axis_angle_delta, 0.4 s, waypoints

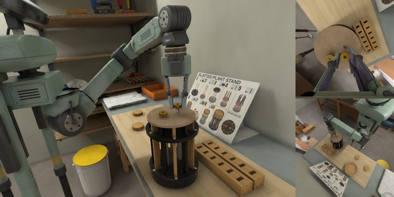R 599 -183 1085, 0 0 -100, 90 -43 0, 25. Base. Camera 382 -646 1272, 24 92 -31, 96 -28 -9

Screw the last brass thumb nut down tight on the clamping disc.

position: 0.2 0.5 -0.1; rotation: 0.05 -0.32 -0.95 0.1; gripper: 0.0
base: 0.0 0.0 0.0
